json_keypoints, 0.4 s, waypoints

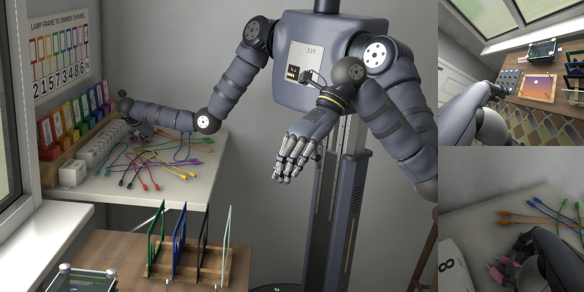R 260 -692 -1, 3 -51 -86, -99 11 -9, 0, tips 18 35 106, 20 56 108, 7 44 64, -10 41 57, -22 41 52. L 423 292 260, 0 0 -100, -100 0 0, 96, tips 15 12 123, 21 -106 124, 4 -106 125, -13 -107 122, -28 -104 102. Base. Camera 1150 934 646, -59 -74 -34, -79 61 5
{"right": {"points": [256.3, -630.7, 101.7, 269.6, -693.0, -0.5, 249.5, -690.8, -2.5], "thumb": [17.5, 34.7, 105.7], "index": [19.9, 56.1, 107.8], "middle": [6.6, 43.8, 64.1], "ring": [-9.7, 40.7, 57.2], "little": [-21.6, 40.9, 51.9]}, "left": {"points": [422.7, 291.7, 380.5, 364.7, 291.6, 260.5, 480.7, 291.6, 260.5], "thumb": [15.1, 12.0, 123.1], "index": [21.1, -105.7, 124.2], "middle": [4.0, -106.2, 125.3], "ring": [-12.5, -106.9, 121.5], "little": [-28.1, -104.4, 102.2]}, "base": [0.0, 0.0, 0.000]}

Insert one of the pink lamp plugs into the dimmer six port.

{"right": {"points": [254.5, -626.3, 127.9, 277.1, -684.4, 24.9, 257.1, -686.0, 23.4], "thumb": [18.3, 37.8, 104.9], "index": [20.0, 50.6, 105.3], "middle": [6.6, 44.8, 63.0], "ring": [-10.2, 42.3, 56.2], "little": [-21.4, 41.0, 51.4]}, "left": {"points": [422.6, 292.0, 380.6, 364.7, 291.9, 260.6, 480.7, 291.9, 260.6]}, "base": [0.1, 0.0, -0.001]}
